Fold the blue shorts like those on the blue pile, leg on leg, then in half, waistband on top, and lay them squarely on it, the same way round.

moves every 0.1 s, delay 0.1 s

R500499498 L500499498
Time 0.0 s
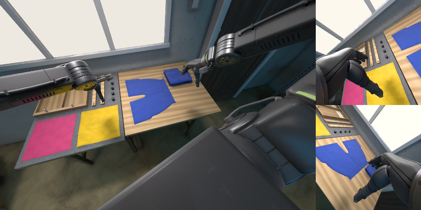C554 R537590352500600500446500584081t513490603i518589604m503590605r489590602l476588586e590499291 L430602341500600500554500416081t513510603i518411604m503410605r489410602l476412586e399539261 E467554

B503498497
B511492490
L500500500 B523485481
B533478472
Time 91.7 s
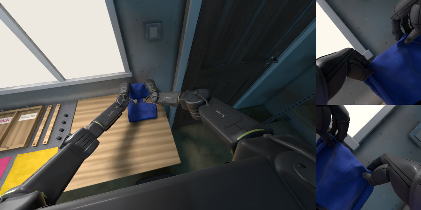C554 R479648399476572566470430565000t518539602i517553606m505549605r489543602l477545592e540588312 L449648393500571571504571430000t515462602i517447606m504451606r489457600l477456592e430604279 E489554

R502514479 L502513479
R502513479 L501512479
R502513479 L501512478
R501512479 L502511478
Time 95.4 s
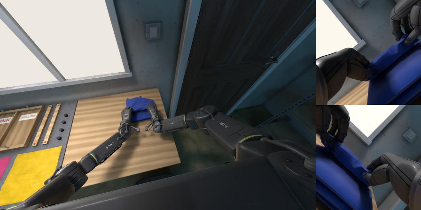C554 R483671363476571566472430565000t518539602i517553606m505549605r489543602l477545592e550602303 L453670357500570571504571430000t515462602i517447606m504451606r489457601l477456592e422618253 E489554

R504509479 L504509479
R503507484 L503507484
hold
hold
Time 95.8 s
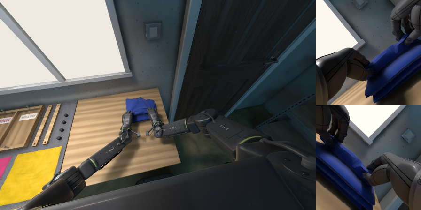C554 R484673358476571566472430565000t518539602i517554606m505549605r489543602l477545592e552604302 L454673352500570572504572430000t515462602i517447606m504451606r489457601l477456592e421619250 E489554

hold
hold
hold
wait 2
R501496499 L501497499
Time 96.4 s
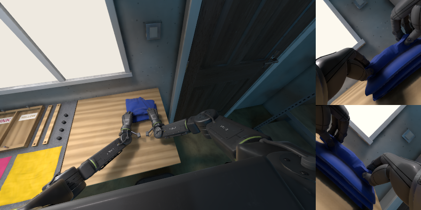C554 R484673358476571566471430565000t518539602i517553606m505549605r489543602l477545592e552604301 L454673352500570572504571430000t515462602i517447606m504451606r489457601l477456592e421619250 E489554

R501494499500499500500 L502494499
R502493498 L502494497
R503495496500498500500 L503495494500499501500
R504497495 L503497492500498501500
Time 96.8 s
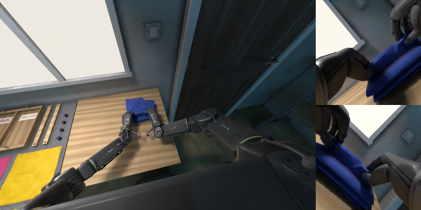C554 R484672358476571566471430565000t518539602i517553606m505549605r489543602l477545592e553604302 L455672351500570571504571430000t515462602i517447606m504451606r489457600l477456592e421619249 E489554

R503498493500498500500 L503498491
R503499493500498500500 L504499491500498500500
R503499493500498500500 L504499492500498500500
L503499494
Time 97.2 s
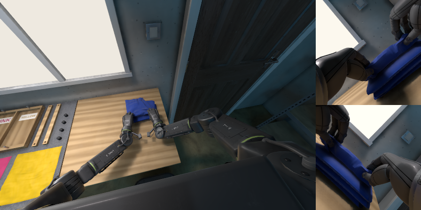C554 R485672356474571565470430564000t518539602i517553606m505549605r489543602l477545592e555603302 L455671349498570571505571430000t515462602i517447606m504451606r489457600l477456592e421620247 E489554

hold
hold
hold
hold
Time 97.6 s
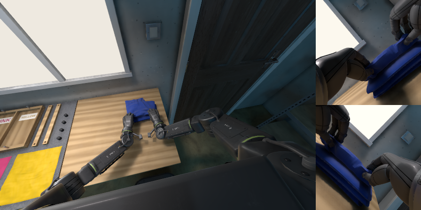C554 R485672355474571565469430564000t518539602i517553606m505549605r489543602l477545592e556603302 L456671348497570571506571430000t515462602i517447606m504451606r489457600l477456592e421620246 E489554

hold
L500500499
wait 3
R501498499t500530480m499488494 Lt504469479
R501497499t499522487i499478491m499491495r500502501l500502500 L501497499t502477486i500522491m500510495r501500500l500498500
R501496499t496504498i500489496m499498498r500506501l500506500 L501496499t499495498i501510497m500503498r500495501l500495500
R500496499t495491503i500496499m500501500r500507500l499507500 L500496499t498508502i501504499m500500499r500494502l499493500
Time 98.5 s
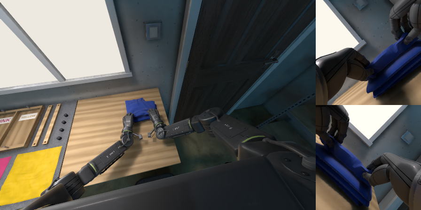C554 R486671355474571565469430564000t518538602i517554606m503549605r489544602l477546592e557603303 L456671348497570571506571430000t514462602i516447606m503451606r490456601l477455592e421620246 E489554

R500496499t494486503i500500499m500505500r501507499l500507500 L500496499t498514502i502498499m501495499r500490501l500493500
R500496499t495490501i500499499m500502500r500504500e499496504 L500496499t498509501i501502499m500499499r500496501
R500496499t496488500i501505499m500506500r500507500l501507500 L500495499t498512500i501495499m500494500r500493500l500494500
R500496499t499497500i500501500m500501500r500503500l500503500 Lt499503500i500498500m500498500r500498500
